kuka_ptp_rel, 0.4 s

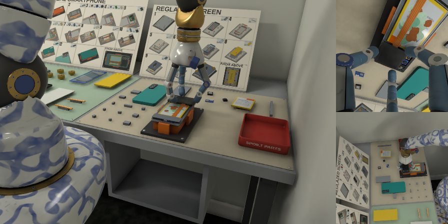R joints 7 20 -10 112 5 49 -118, 458 -108 58, -1 0 -100, -15 99 1, 54, tips 0 -36 147, 30 17 147, -30 18 147. Torso joints 433. Base. Camera -152 -419 324, 78 46 -42, 52 -85 3

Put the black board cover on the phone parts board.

PTP_REL {A1 -5.57, A2 -1.18, A3 -6.03, A4 0.86, A5 0.74, A6 0.90, A7 30.96}
GRIP(65.2)
SET_thumb({thumb_x 0.0, thumb_y -4.8, thumb_z 0.2})
SET_index({index_x 3.4, index_y 2.1, index_z -0.4})
SET_middle({middle_x -4.0, middle_y 1.9, middle_z 0.0})
